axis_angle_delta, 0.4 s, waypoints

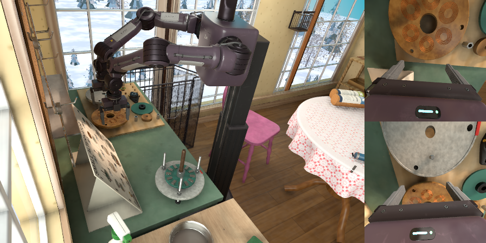R 593 -173 88, 0 0 -100, -96 -28 0, 109. L 536 16 87, 0 0 -100, -96 -28 0, 110. Base. Camera 500 1080 836, -23 -79 -57, -97 20 11

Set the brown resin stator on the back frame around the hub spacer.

right position: 0.0 0.2 -3.8; rotation: -0.94 -0.18 0.29 0.1
left position: 0.2 -0.2 -3.8; rotation: -0.57 0.19 0.80 0.6
base: 0.0 0.0 0.0
